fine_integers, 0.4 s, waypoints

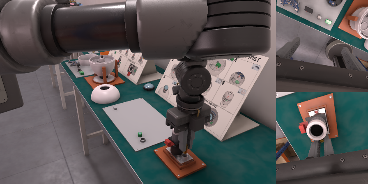R 466 -392 893, 0 1 -100, 98 -21 0, 10. L 530 482 1053, 0 0 -100, 0 -100 0, 110. Camera 47 -710 1315, 56 70 -45, 78 -63 -2
46566,-39245,89259,-24381,-19711,-16,1041,52957,48170,105283,31415,4,-10,11000

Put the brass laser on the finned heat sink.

46528,-39276,88951,-24398,-19699,-42,0,52928,48163,105293,31413,3,-9,11000
